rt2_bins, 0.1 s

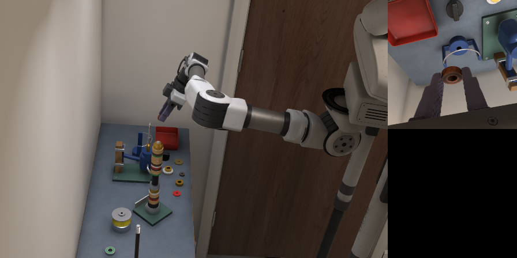R 766 -260 166, 41 8 -91, -18 98 1, 27. Camera 544 1287 1189, 6 -82 -56, -98 -14 10

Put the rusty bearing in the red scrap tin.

0 126 115 113 128 128 128 254
